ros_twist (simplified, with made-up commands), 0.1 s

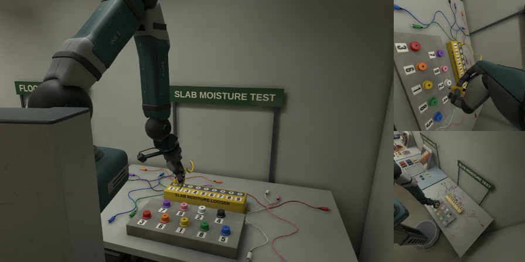R 378 -196 205, -13 -42 -90, 97 11 -20, 2, tips 18 33 108, 19 56 110, 7 45 63. Base. Camera -420 -315 597, 96 9 -25, 9 -100 0

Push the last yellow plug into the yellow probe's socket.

twist: {linear: {x: 0.011, y: -0.010, z: -0.220}, angular: {x: -0.50, y: -0.67, z: 0.11}}
gripper: {position: 0.000}
thumb: {thumb_x: 0.000, thumb_y: 0.000, thumb_z: 0.000}
index: {index_x: 0.000, index_y: 0.000, index_z: 0.000}
middle: {middle_x: 0.000, middle_y: 0.000, middle_z: 0.000}
cmd_vel: {linear: {x: 0.000, y: 0.000}, angular: {z: 0.00}}
